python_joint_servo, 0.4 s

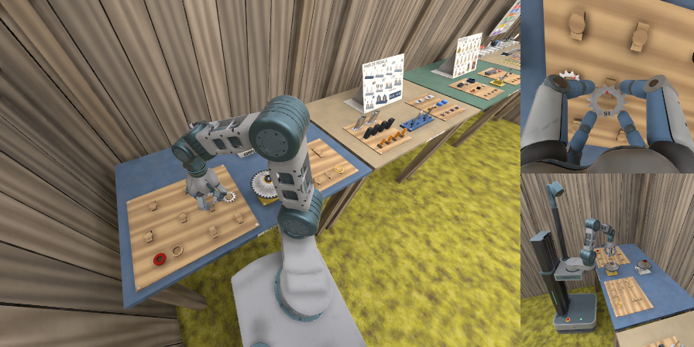R joints 16 -66 11 114 0 55 -20, 439 218 74, 0 1 -100, 34 94 1, 59, tips 0 -39 157, 39 0 158, 0 39 157, -39 0 157. Torso joints 551. Base. Camera 14 141 673, 62 -19 -76, -30 -95 0
arm.servo_j([0.273, -1.146, 0.186, 1.988, -0.004, 0.961, -0.346])
arm.gripper.move(0.059)
arm.move_thumb(0.000, -0.039, 0.157)
arm.move_index(0.039, 0.000, 0.158)
arm.move_middle(0.000, 0.039, 0.157)
arm.move_ring(-0.039, 0.000, 0.157)
torso.move(0.551)
base.move(0.000, 0.000, 0.000)

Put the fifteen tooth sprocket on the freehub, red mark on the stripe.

arm.servo_j([0.398, -1.133, -0.025, 2.040, 0.007, 1.126, -0.410])
arm.gripper.move(0.044)
arm.move_thumb(0.000, -0.036, 0.157)
arm.move_index(0.032, 0.000, 0.156)
arm.move_middle(0.000, 0.034, 0.156)
arm.move_ring(-0.032, 0.000, 0.156)
